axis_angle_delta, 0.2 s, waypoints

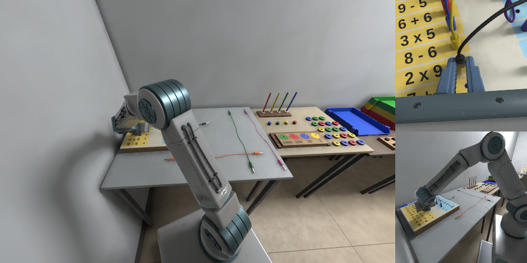R 655 169 70, 61 -33 -73, -48 -87 -1, 13. Base. Head -23 43. Camera -1 117 588, 67 -29 -68, -39 -92 0

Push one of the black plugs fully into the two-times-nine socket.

position: 0.0 0.0 -1.5; rotation: 0.28 0.96 -0.01 0.7; gripper: 0.0
base: 0.0 0.0 0.0
